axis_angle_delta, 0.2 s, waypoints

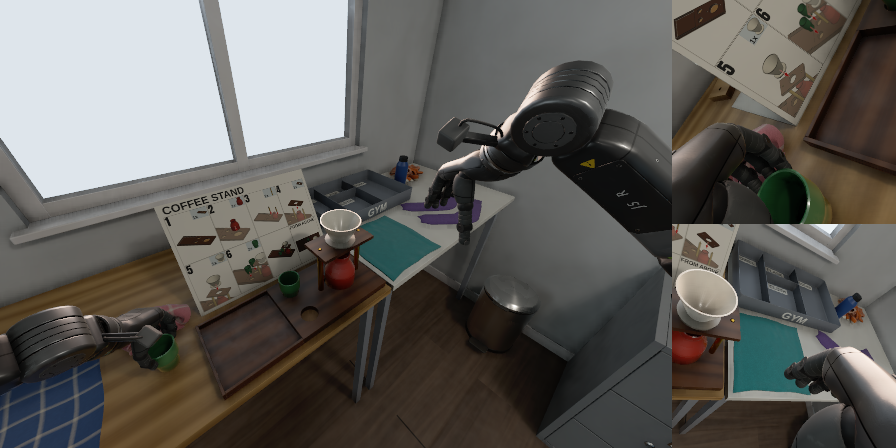R 473 -266 1115, 0 0 -100, 100 0 0, 96, tips 15 -12 123, 21 106 124, 4 106 125, -13 107 122, -28 104 102. L 469 302 840, 0 0 -100, -100 8 0, 51, tips 15 -14 124, 21 -79 125, 4 -80 126, -12 -74 121, -28 -77 109. Base. Camera 125 -13 1352, 82 -13 -55, -14 -99 1

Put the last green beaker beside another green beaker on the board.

right position: 0.0 0.0 0.0; rotation: -0.31 -0.93 -0.17 0.1
left position: 0.0 0.0 0.2; gripper: 3.6; thumb: 0.1 -1.4 -0.2; index: -0.1 0.8 -0.1; middle: 0.0 0.4 -0.1; ring: 0.0 0.1 0.0; little: 0.0 0.1 0.0
base: 0.0 0.0 0.0
